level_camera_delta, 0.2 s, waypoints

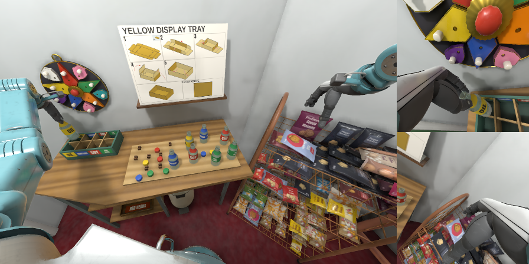R 382 257 354, 0 100 0, 26 0 96, 96, tips 15 -12 123, 21 106 124, 4 106 125. L -656 393 490, -1 100 1, 73 2 -68, 15, tips 15 -31 124, 21 -61 126, 4 -61 125. Base. Camera 595, 0 70 72, 100 0 0

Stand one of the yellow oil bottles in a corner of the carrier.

R500500500500500500500 L494505504501499502486t502486495i499512496m500504498 B500500500
